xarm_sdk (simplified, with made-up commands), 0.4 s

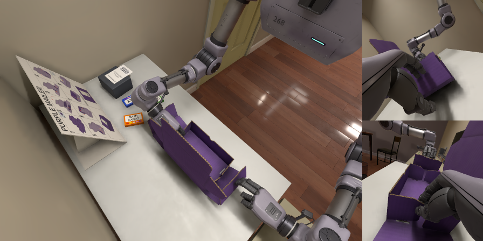R 401 -116 57, -32 33 -89, 17 94 29, 0, tips 16 39 124, 21 53 126, 5 54 124, -12 43 56, -28 40 51. L 390 204 75, 1 -61 -79, -1 79 -61, 64, tips 15 -8 125, 24 -86 125, 5 -86 125, -11 -40 66, -27 -38 59. Base. Camera 663 133 746, -38 -37 -85, -75 67 4
right.set_servo_cartesian([400.8, -115.6, 56.6, 161.9, -20.9, 176.2])
right.set_gripper_position(0)
right.move_thumb(15.6, 39.4, 124.2)
right.move_index(20.9, 52.6, 125.5)
right.move_middle(5.0, 53.8, 124.1)
right.move_ring(-11.8, 42.7, 55.7)
right.move_little(-27.7, 40.1, 50.6)
left.set_servo_cartesian([390.5, 203.7, 75.4, -142.1, -0.1, -179.0])
left.set_gripper_position(562)
left.move_thumb(14.9, -7.5, 124.6)
left.move_index(24.1, -85.8, 124.8)
left.move_middle(5.0, -86.2, 125.2)
left.move_ring(-11.3, -40.2, 65.9)
left.move_little(-27.1, -37.7, 59.2)
base.move(0.0, 0.0, 0.0)

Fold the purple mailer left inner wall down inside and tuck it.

right.set_servo_cartesian([397.9, -115.6, 51.7, 161.9, -22.0, 176.1])
right.move_thumb(15.5, 48.8, 121.1)
right.move_index(20.9, 47.8, 124.0)
right.move_middle(5.0, 47.1, 120.5)
right.move_ring(-11.6, 42.7, 55.6)
right.move_little(-27.3, 39.3, 51.1)
left.set_servo_cartesian([391.9, 161.8, 70.3, -134.5, 0.1, -179.4])
left.set_gripper_position(529)
left.move_thumb(14.9, -11.5, 124.5)
left.move_index(24.1, -82.2, 125.7)
left.move_middle(5.0, -84.6, 125.2)
left.move_ring(-11.5, -40.2, 66.0)
left.move_little(-27.1, -37.8, 59.3)
base.move(0.0, 0.1, 0.0)
